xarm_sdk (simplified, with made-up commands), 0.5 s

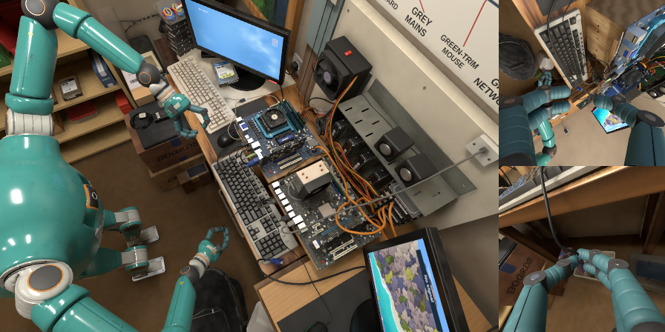R 522 -177 689, 67 54 -50, 41 -84 -35, 0, tips 0 -12 144, 12 0 145, -12 9 147. L 554 107 1002, 43 -64 -63, 81 -4 59, 30, tips 0 24 130, 12 -23 131, -12 -23 131. Base. Camera 530 -395 1776, 16 38 -91, 94 -34 2
right.set_servo_cartesian([521.9, -177.1, 689.1, -145.0, -52.1, -2.7])
right.set_gripper_position(0)
right.move_thumb(0.0, -11.9, 144.5)
right.move_index(11.5, 0.0, 144.7)
right.move_middle(-11.5, 9.0, 146.6)
left.set_servo_cartesian([553.6, 107.3, 1002.2, 137.1, 30.2, 62.4])
left.set_gripper_position(201)
left.move_thumb(0.0, 24.0, 129.8)
left.move_index(11.5, -22.8, 130.7)
left.move_middle(-11.5, -23.1, 130.8)
base.move(0.0, 0.0, 0.0)

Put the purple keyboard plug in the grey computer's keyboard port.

right.set_servo_cartesian([511.2, -186.5, 762.2, -127.7, -24.5, -30.2])
right.move_thumb(0.0, 6.0, 135.2)
right.move_index(11.5, -11.1, 138.6)
right.move_middle(-11.5, -7.0, 139.6)
left.set_servo_cartesian([553.7, 107.2, 1002.4, 137.2, 30.1, 62.4])
left.move_thumb(0.0, 23.5, 129.7)
left.move_index(11.5, -22.4, 130.7)
left.move_middle(-11.5, -22.7, 130.8)
base.move(0.1, 0.0, 0.0)
